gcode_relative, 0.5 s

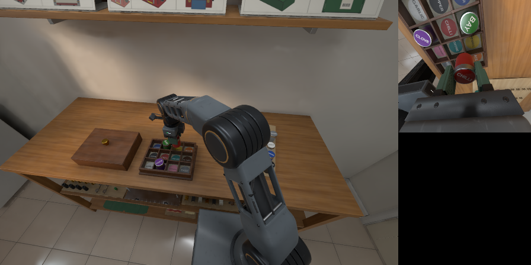R 441 342 1034, 0 0 -100, 100 -9 0, 40. Base. Camera 18 176 1569, 66 8 -75, 13 -99 0

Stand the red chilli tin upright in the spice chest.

G91 G1 X-29.7 Y60.3 Z-20.5 A0.2 B0.0 C4.2 S30.2
